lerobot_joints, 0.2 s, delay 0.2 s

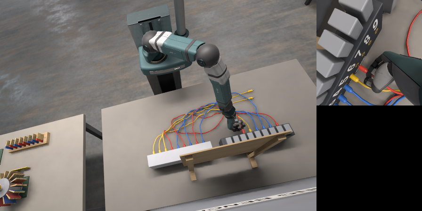R joints -45 70 94 -13 142, 490 437 866, 31 83 -46, 17 -53 -83, 0, tips 18 41 106, 19 56 108, 7 45 63. Torso joints 817. Base. Camera 799 75 2004, -45 -11 -89, 12 98 -18
{"j1.pos": -44.5, "j2.pos": 69.7, "j3.pos": 93.8, "j4.pos": -13.0, "j5.pos": 141.6, "grip.pos": 0, "thumb_x.pos": 17.7, "thumb_y.pos": 41.4, "thumb_z.pos": 106.4, "index_x.pos": 18.6, "index_y.pos": 56.2, "index_z.pos": 107.6, "middle_x.pos": 6.6, "middle_y.pos": 45.1, "middle_z.pos": 62.8, "t1.pos": 817.2, "forward.pos": 0.0, "left.pos": 0.0, "turn_left.pos": 0.0}

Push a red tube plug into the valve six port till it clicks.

{"j1.pos": -44.2, "j2.pos": 70.6, "j3.pos": 93.2, "j4.pos": -15.5, "j5.pos": 143.1, "grip.pos": 0, "thumb_x.pos": 20.7, "thumb_y.pos": 60.3, "thumb_z.pos": 93.4, "index_x.pos": 22.6, "index_y.pos": 38.7, "index_z.pos": 96.1, "middle_x.pos": 6.6, "middle_y.pos": 45.1, "middle_z.pos": 62.9, "t1.pos": 817.2, "forward.pos": 0.1, "left.pos": 0.0, "turn_left.pos": 0.0}
